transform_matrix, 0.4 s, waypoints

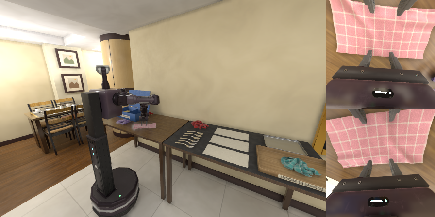R 446 -99 42, 9 8 -99, 59 -81 -1, 50. L 538 -35 43, -10 -7 -99, -59 81 0, 50. Base. Camera -634 -1132 656, 80 54 -26, 56 -83 -3
right matrix: 0.802 0.590 0.093 0.446 0.585 -0.807 0.077 -0.099 0.120 -0.007 -0.993 0.042; gripper: 0.050
left matrix: -0.802 -0.590 -0.096 0.538 -0.585 0.808 -0.071 -0.035 0.119 -0.001 -0.993 0.043; gripper: 0.050
base: 0.000 0.000 0.000

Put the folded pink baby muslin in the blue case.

right matrix: 0.801 0.592 0.092 0.446 0.587 -0.806 0.077 -0.096 0.120 -0.008 -0.993 0.017
left matrix: -0.800 -0.592 -0.095 0.539 -0.588 0.806 -0.072 -0.030 0.119 -0.002 -0.993 0.016
